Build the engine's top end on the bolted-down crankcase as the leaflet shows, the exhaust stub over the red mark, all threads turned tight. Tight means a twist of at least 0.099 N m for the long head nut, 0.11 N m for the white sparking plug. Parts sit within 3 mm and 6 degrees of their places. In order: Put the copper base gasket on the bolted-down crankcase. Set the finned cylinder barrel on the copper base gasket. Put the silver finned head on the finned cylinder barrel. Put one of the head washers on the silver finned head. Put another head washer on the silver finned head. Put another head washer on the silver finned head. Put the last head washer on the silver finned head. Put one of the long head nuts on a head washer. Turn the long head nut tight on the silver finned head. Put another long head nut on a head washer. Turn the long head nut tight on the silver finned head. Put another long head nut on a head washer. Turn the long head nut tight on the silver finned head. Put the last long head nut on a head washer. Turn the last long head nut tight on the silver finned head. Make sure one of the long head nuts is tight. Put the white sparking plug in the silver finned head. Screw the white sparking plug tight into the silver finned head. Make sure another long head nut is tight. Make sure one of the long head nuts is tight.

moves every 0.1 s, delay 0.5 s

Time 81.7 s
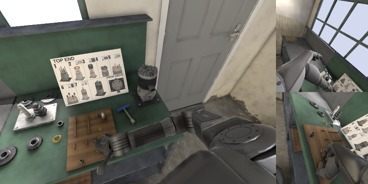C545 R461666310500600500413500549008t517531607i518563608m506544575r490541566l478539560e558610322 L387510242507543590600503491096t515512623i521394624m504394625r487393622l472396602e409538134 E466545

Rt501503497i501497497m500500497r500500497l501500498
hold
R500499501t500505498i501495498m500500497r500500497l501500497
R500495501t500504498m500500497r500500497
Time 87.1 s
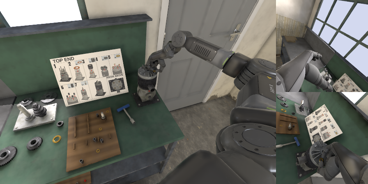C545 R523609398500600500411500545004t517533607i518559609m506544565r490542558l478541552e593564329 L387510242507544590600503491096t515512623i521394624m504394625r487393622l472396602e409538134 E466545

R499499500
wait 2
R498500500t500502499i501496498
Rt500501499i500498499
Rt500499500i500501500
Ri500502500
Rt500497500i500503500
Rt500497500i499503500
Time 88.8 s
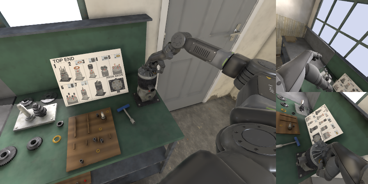C545 R523610398500600500411500545013t517527607i517566608m506544567r490542559l478541554e593564329 L387510242507544590600503491096t515512623i521394624m504394625r487393622l472396602e409538134 E466545

Rr500499501l500500501
hold
Rr500499501
hold
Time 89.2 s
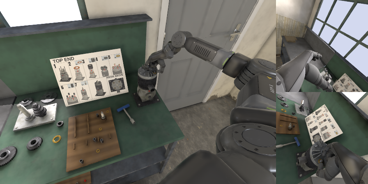C545 R523608398500600500411500545014t517527606i518567608m506543573r490542563l479539558e593563329 L387510242507544590600503491096t515512623i521394624m504394625r487393622l472396602e409538134 E466545

R494500494500499500500
R484501483500498500500
R475505472500497500500
R469509464500496500500
R466514461500495500500
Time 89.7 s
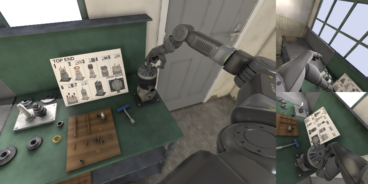C545 R523602398500600500411500545014t517527606i518567608m506543574r490541565l479539559e593562330 L387510242507544590600503491096t515512623i521394624m504394625r487393622l472396602e409538134 E466545

R465517460500495500500
R466521461499495500500
R467523462499495500500e493507504
R468524464500496500500e491508505
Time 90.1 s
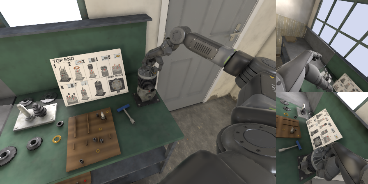C545 R517603391500600500410500543014t517527606i518567608m506543574r490540566l479539559e594563329 L387510242507544590600503491096t515512623i521394624m504394625r487393622l472396602e409538134 E466545

R468525464500496501500e488511506
R469527464500495500500
R470528464500495500500
R470529464500496500500
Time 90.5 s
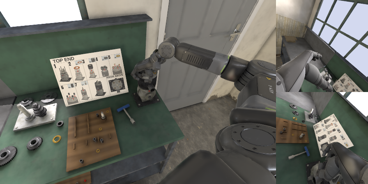C545 R504610375500600500407500536014t517527606i518567608m506543574r490540566l479539559e593565329 L387510242507544590600503491096t515512623i521394624m504394625r487393622l472396602e409538134 E466545

R470529466500496500500
R470529466500495500500
R470529466500495500500
R471530466500496501500
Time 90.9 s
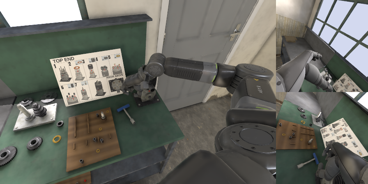C545 R491621360500600500405500530014t517527606i518567608m506543574r490540566l479539559e589570332 L387510242507544590600503491096t515512623i521394624m504394625r487393622l472396602e409538134 E466545

R471530465499496501500
R471530465500495500500
R470530465500495500500e468526496
R470529466500496500500
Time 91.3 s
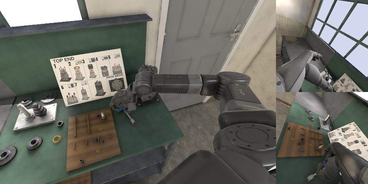C545 R479633345501600500403500524014t517527606i518567608m506543574r490540566l479539559e580579334 L387510242507544590600503491096t515512623i521394624m504394625r487393622l472396602e409538134 E466545

R470528466500496500500
R474524469500496500500
R480518475500497501500
R487511485500498501500
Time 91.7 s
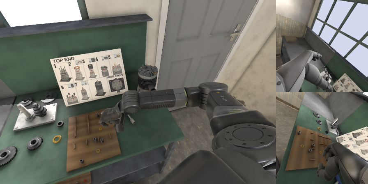C545 R466645330500600500402500518014t517527606i518567608m506543574r490540566l479539559e568591333 L387510242507544590600503491096t515512623i521394624m504394625r487393622l472396602e409538134 E466545

R495505494
hold
hold
hold
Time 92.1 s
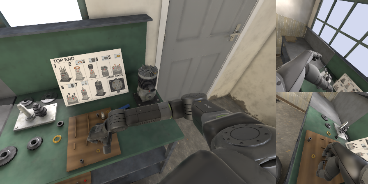C545 R454657316501600500401501512014t517527606i518567608m506543574r490540566l479539559e555601330 L387510242507544590600503491096t515512623i521394624m504394625r487393622l472396602e410538134 E466545

hold
hold
hold
R501500502
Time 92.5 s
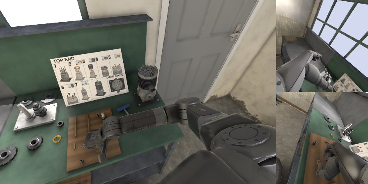C545 R451660312500600500400500510014t517527606i518567608m506543574r490540566l479539559e552604328 L387510242507543590600503491096t515512623i521394624m504394625r487393622l472396602e410538134 E466545

hold
hold
hold
R501501501
R501503501
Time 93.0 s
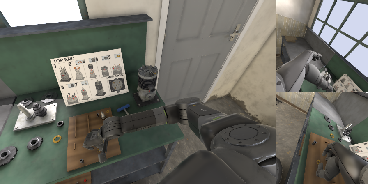C545 R451660312500600500400500510014t517527606i518567608m506543574r490540566l479539559e552604328 L387510242507543590600503491096t515512623i521394624m504394625r487393622l472396602e410538134 E466545

R501505501
R501506501
R501506501
R501505501
R500505501
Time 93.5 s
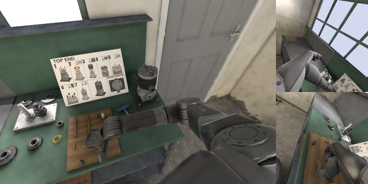C545 R451660312500600500400500510014t517527606i518567608m506543574r490540566l479539559e552604328 L387510242507543590600503491096t515512623i521394624m504394625r487393622l472396602e410538134 E466545

R500506501
R501506501
R501506501
R500505501
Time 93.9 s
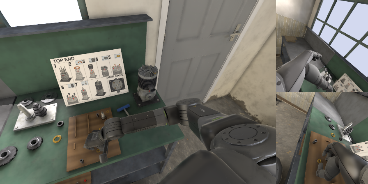C545 R451662312500600500400500510014t517527606i518567608m506543574r490540566l479539559e552605328 L387510242507543590600503491096t515512623i521394624m504394625r487393622l472396602e410538134 E466545

R500505501
R501504501
R501503501
R501499501i499500501
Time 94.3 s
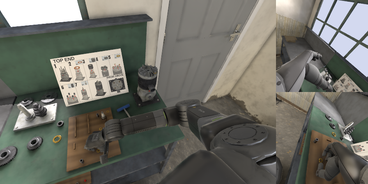C545 R451665312500600500400500510014t517527606i518567608m506543574r490540566l479539559e552606327 L387510242507543590600503491096t515512623i521394624m504394625r487393622l472396602e410538134 E466545

Rt500500501
hold
hold
hold
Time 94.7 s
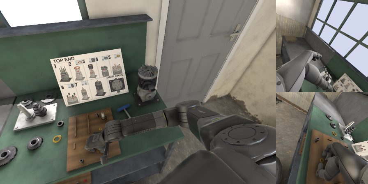C545 R451667312500600500400500510014t517527606i518567607m506543574r490540566l479539559e552607326 L387510242507543590600503491096t515512623i521394624m504394625r487393622l472396602e410538134 E466545

hold
R501501501
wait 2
Rt500505500i500495501
hold
Ri500495500
Rt500502500i501495500
Ri501495500
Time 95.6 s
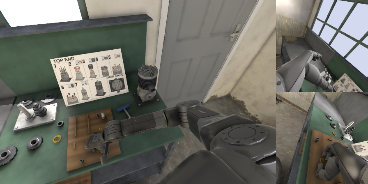C545 R451666312500600500400500510014t517527607i517567608m506543574r490540566l479539559e552607326 L387510242507543590600503491096t515512623i521394624m504394625r487393622l472396602e410538134 E466545

Rt500502499i500495500
R500501501t500503499i500495500
Rt500501499i500499499
Rt501503498i501497498m500500497r500500497l500500498
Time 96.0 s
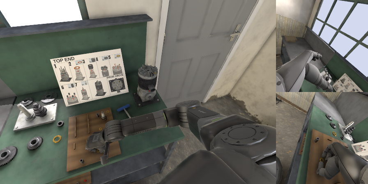C545 R451666312500600500400500510006t517531607i518562608m506543574r490540566l479539559e552607326 L387510242507543590600503491096t515512623i521394624m504394625r487393622l472396602e410538134 E466545

Rl501500497
R500499501t501504498i501495498m500500497r500500497
R500495501t500504498m500500497r500500497l501501497
R500489501
R500483501m500500497r500500497l500500498
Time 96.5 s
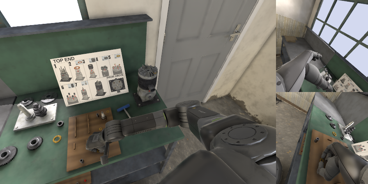C545 R451666312500600500400500510004t517532607i518558608m506543574r490540566l479539559e552607326 L387510242507543590600503491096t515512623i521394624m504394625r487393622l472396602e410538134 E466545

R500481501m500500497l500500498
R500484501
R500489501m500500497r499501498l500501499
hold
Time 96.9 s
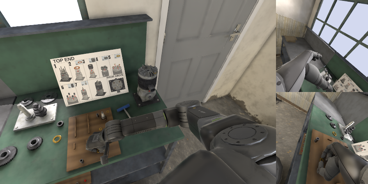C545 R451666312500600500400500510004t518532607i519559608m507543571r491540562l479539557e552606326 L387510242507543590600503491096t515512623i521394624m504394625r487393622l472396602e409538134 E466545

hold
Rm500501499r500502499l500501499
hold
R502498503500501500500
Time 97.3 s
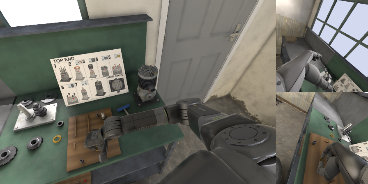C545 R451659312500600500400500510004t518532607i519559608m507544567r491540559l479540553e552604328 L387510242507543590600503491096t515512623i521394624m504394625r487393622l472396602e410538134 E466545

R506489511500502500500
R511480521500503500500
R516471530500503500500
R519468534500504500500
R520466537500504500500
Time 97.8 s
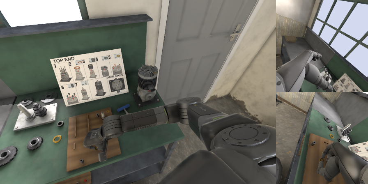C545 R451658312500600500400500510004t518532607i519559608m507544564r490543557l478541552e552604328 L387510242507543590600503491096t515512623i521394624m504394625r487393622l472396602e410538134 E466545

R521466538499505499500
R521467538499505499500
R521468538500504500500
R521469540500504500500
